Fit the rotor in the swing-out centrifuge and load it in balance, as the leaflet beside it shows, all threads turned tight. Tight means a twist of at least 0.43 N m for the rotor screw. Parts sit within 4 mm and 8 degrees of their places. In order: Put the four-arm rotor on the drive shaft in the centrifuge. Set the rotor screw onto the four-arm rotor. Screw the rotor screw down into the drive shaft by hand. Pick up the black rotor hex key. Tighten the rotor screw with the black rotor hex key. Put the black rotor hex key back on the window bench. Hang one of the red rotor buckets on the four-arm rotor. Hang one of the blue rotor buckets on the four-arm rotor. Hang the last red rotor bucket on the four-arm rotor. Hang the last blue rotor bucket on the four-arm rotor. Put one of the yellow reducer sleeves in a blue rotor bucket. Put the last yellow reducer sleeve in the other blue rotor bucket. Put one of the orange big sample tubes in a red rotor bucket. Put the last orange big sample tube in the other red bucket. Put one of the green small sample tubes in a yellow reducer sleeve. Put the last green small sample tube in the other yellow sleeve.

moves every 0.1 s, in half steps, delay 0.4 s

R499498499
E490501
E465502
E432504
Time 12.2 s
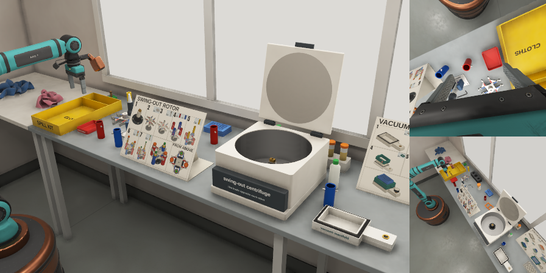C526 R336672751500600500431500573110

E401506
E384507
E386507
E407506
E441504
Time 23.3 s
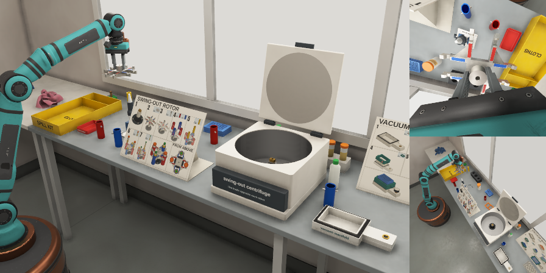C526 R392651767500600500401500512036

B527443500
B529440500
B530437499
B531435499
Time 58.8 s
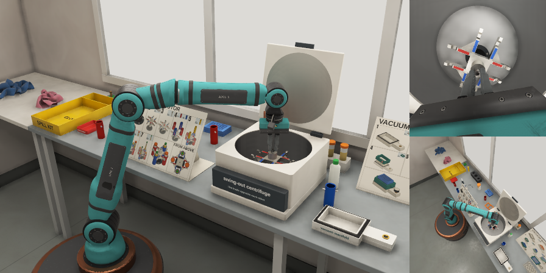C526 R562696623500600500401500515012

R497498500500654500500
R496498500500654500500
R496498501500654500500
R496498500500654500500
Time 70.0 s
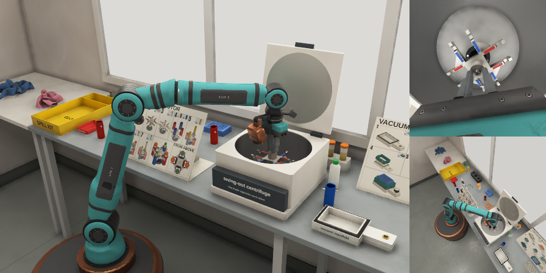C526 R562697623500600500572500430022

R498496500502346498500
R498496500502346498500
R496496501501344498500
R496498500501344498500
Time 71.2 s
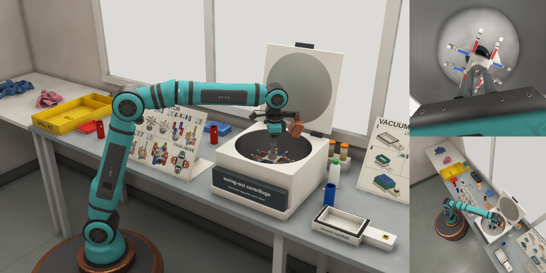C526 R562697623500600500495500600022

R497496500500346500500
R498498501500346500500
R498498501500346500500
R498498500500344500500
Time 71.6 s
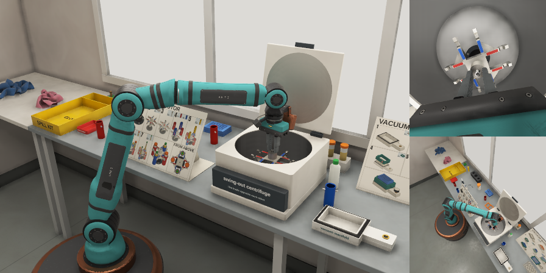C526 R562697623500600500423500563022

R498496500500344500500
R496496499500344500500
R496496500500346500500
R497496500500354500500
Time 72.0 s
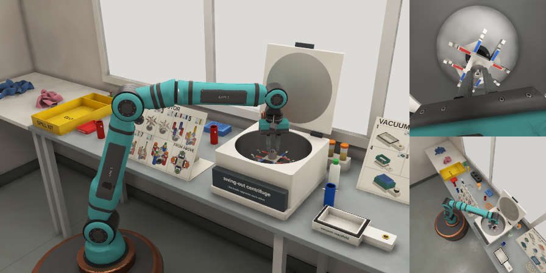C526 R562697623500600500401500486022

R497498500500392500500
R497498499500436500500
hold
hold
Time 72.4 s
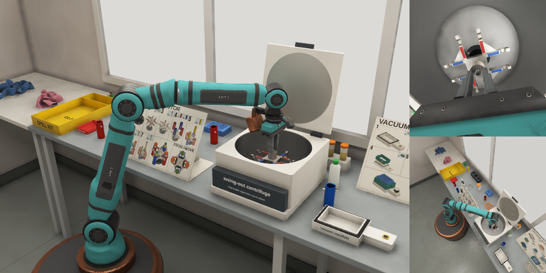C526 R562697623500600500452500412022

R498496500
hold
R498496500500500500478
hold
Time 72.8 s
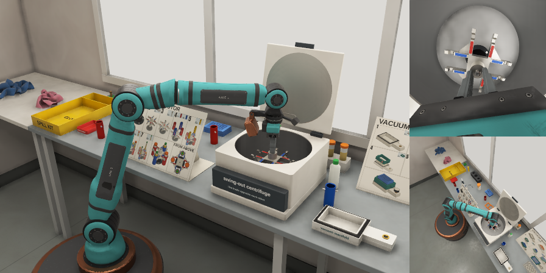C526 R562697623500600500478500402022

hold
hold
R496496501500508500500
R496496501500546500500
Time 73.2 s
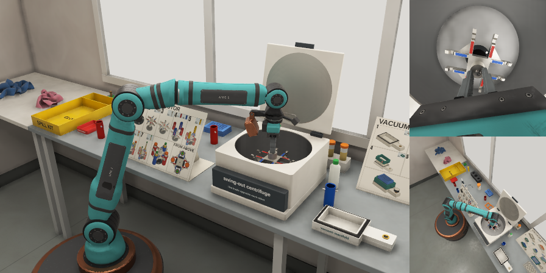C526 R562697623500600500479500402013

R496498501500590500500
R496498501500626500500
R496498502500644500500
R497498499500652500500
R497498500500654500500
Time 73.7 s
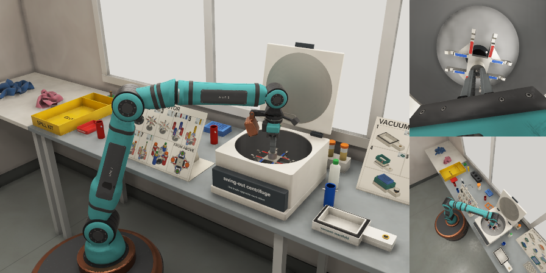C526 R562697623500600500467500405012

R497498501500654500500
R497498501500654500500
R498498502500656500500
R498498500500656500500
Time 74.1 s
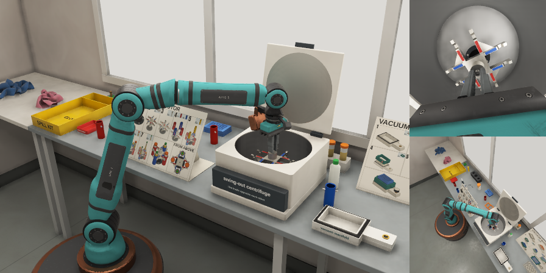C526 R562697623500600500417500445012

R498498500500656500500
R498498501500654500500
R498498501500654500500
R497498500500654500500
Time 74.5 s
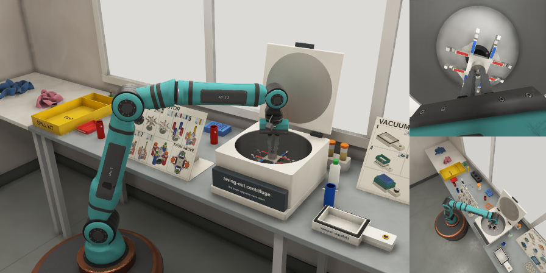C526 R562697623500600500406500534012

R497498501500656500500
R498498499500656500500
R498498500500656500500
R498498500500654500500
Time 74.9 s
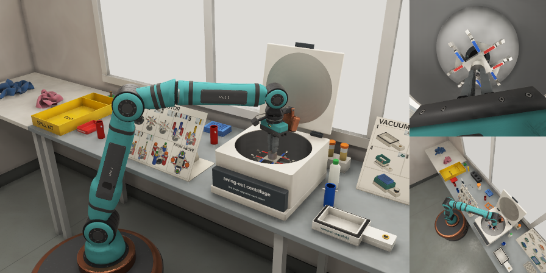C526 R562697623500600500453500588012

R498498501500654500500
R497498499498654501500
R497498500499656501500
R497498501498656499500
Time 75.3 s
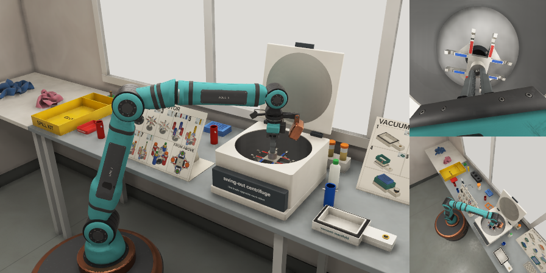C526 R562697623500600500534500594012

R498498499498656499500
R498498500500654500500
R498498500500654500500
R498498500500654500500
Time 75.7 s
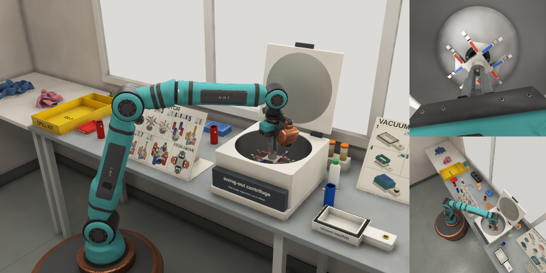C526 R562697623500600500596500529012

R497498499500656500500
R497498500500648500500
R497498500500608500500
R497498501500564500500
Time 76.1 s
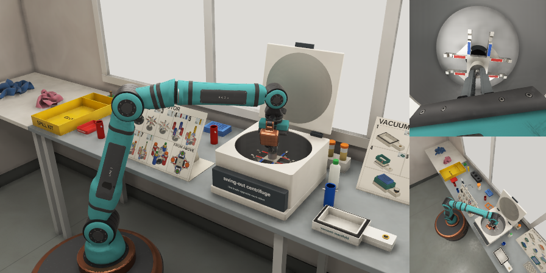C526 R562697623500600500591500458012

hold
hold
hold
hold
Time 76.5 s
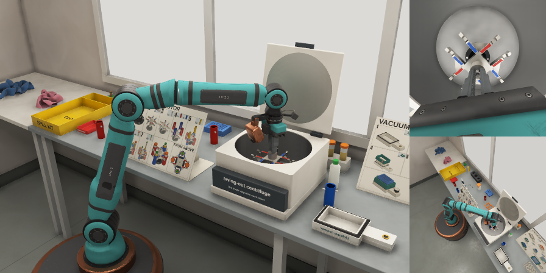C526 R562697623500600500535500406012

R496498499500500500510
hold
hold
hold
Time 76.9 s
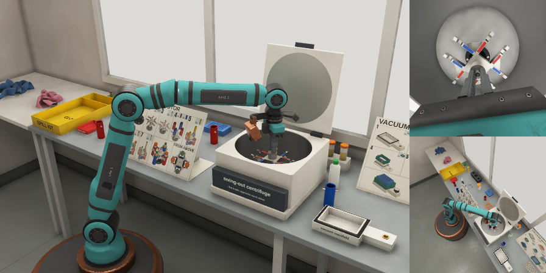C526 R562697623500600500523500403012

R498496501500492500500
R498496501500454500500
R498496501500408500500
R498496499500374500500
R498496499500356500500
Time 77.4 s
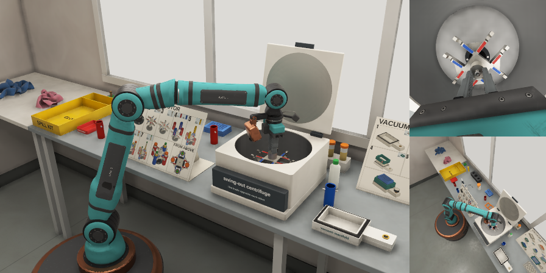C526 R562698623500600500523500403022

R497496501500348500500
R497498500500346500500
R496498500500346500500
R496498500500346500500
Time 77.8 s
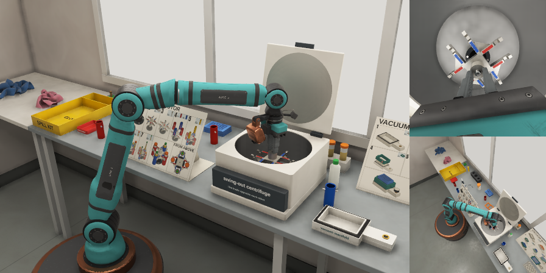C526 R562697623500600500564500424022

R498496500500344500500
R498496500502344498500
R498496501501344498500
R497496501501346498500
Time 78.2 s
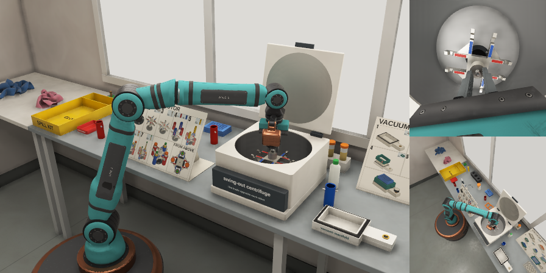C526 R562697623500600500599500485022

R497496500500346500500
R497498500500346500500
R497498499500344500500
R496496499502344499500
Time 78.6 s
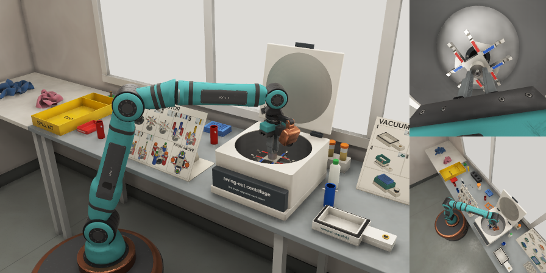C526 R562697623500600500570500571022

R496496500502344500500
R496496499502346500500
R498498499500346500500
R498498499501346498500
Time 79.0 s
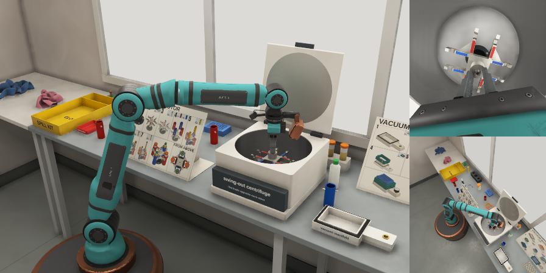C526 R562698623500600500495500600022

R497498500501346499500
R497496499500344500500
R498496501500344500500
R498496500500344500500
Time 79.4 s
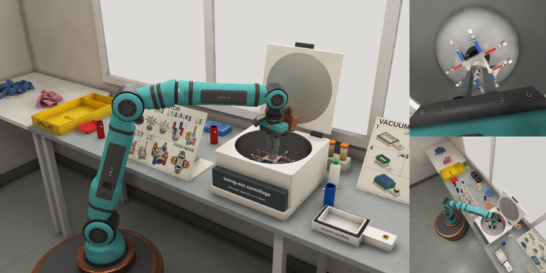C526 R562697623500600500423500564022

R498498500500346500500
R496496499500346500500
R497496501500346500500
R497496500500352500500
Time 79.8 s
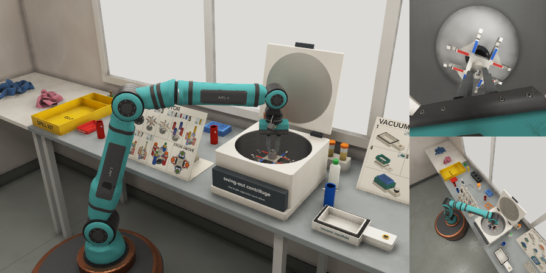C526 R562697623500600500401500485022

R497498500500390500500
hold
hold
hold
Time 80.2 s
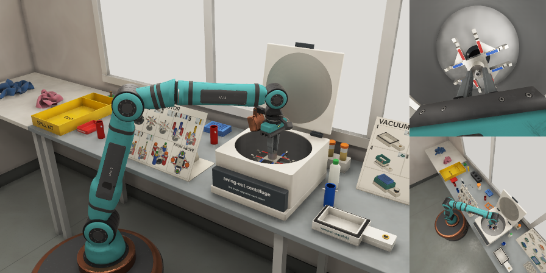C526 R562697623500600500444500417022

hold
hold
R498496500500500500478
hold
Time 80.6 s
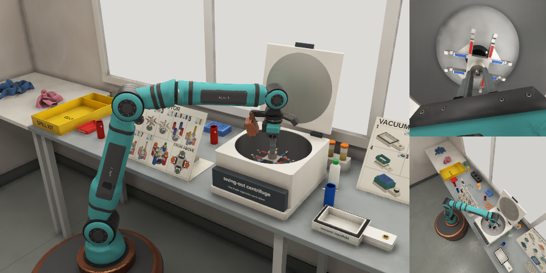C526 R562698623500600500477500403022

hold
hold
R498496500500508500500
R498496500500546500500
